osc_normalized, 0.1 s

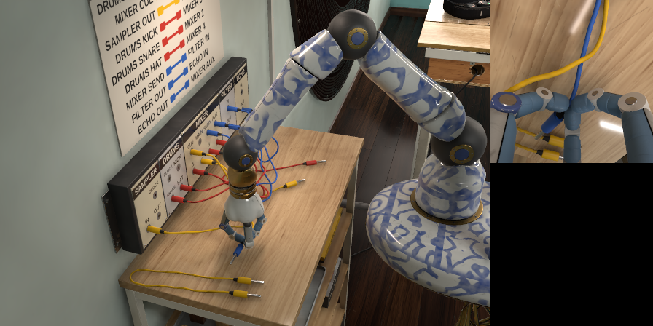R 480 211 30, 0 0 -100, -100 -4 0, 1, tips 0 -11 133, 8 4 133, -4 4 133. Base. Camera 90 1079 896, 33 -76 -56, -93 -37 -5

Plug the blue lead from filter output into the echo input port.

[0.000, 0.000, 0.000, 0.000, 0.000, 0.000, 1.00, 0.000, 0.000, 0.000, 0.000, 0.000, 0.000, 0.000, 0.000, 0.000, 0.000, 0.000, 0.000]
